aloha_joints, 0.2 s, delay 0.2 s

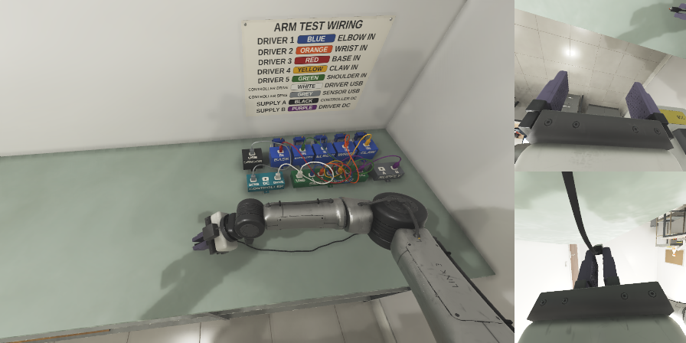R joints 67 22 -91 102 83 -32 153, 446 108 911, -2 82 -57, -99 -10 -11, 12. L joints 158 76 -125 128 121 -106 52, 311 365 1218, 0 0 -100, 0 -100 0, 94. Torso joints 329. Base. Head -10 52. Camera 234 -13 1472, 61 -11 -79, -17 -98 0
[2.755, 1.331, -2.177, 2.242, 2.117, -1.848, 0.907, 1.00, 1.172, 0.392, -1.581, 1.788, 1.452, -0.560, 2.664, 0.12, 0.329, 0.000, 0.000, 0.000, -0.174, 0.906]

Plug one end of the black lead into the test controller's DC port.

[2.755, 1.330, -2.176, 2.241, 2.117, -1.849, 0.907, 1.00, 1.367, 0.412, -1.625, 1.718, 1.592, -0.879, 2.220, 0.00, 0.329, 0.000, 0.000, 0.000, -0.173, 0.906]
